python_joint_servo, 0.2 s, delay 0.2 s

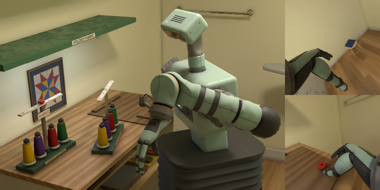R joints -29 28 96 48 102 -50 12, -155 -811 42, 73 -39 -56, -47 -88 0, 25, tips 12 13 105, 13 66 106, 5 37 63. L joints -9 103 42 103 114 -114 97, 407 522 395, 0 0 -100, -71 -71 0, 81, tips 13 10 103, 18 -89 104, 3 -90 105. Torso joints 245. Base. Camera 705 1481 948, -27 -90 -34, -95 30 -3
right.servo_j([-0.509, 0.487, 1.678, 0.832, 1.774, -0.867, 0.203])
right.gripper.move(0.025)
right.move_thumb(0.012, 0.013, 0.105)
right.move_index(0.013, 0.066, 0.106)
right.move_middle(0.005, 0.037, 0.063)
left.servo_j([-0.158, 1.796, 0.726, 1.806, 1.988, -1.991, 1.684])
left.gripper.move(0.081)
left.move_thumb(0.013, 0.010, 0.103)
left.move_index(0.018, -0.089, 0.104)
left.move_middle(0.003, -0.090, 0.105)
torso.move(0.245)
base.move(0.000, 0.000, 0.000)

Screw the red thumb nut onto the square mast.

right.servo_j([-0.441, 0.545, 1.670, 0.733, 1.755, -0.810, 0.117])
right.gripper.move(0.014)
right.move_thumb(0.012, 0.021, 0.105)
right.move_index(0.013, 0.057, 0.106)
right.move_middle(0.005, 0.037, 0.062)
left.servo_j([-0.157, 1.794, 0.727, 1.806, 1.988, -1.992, 1.684])
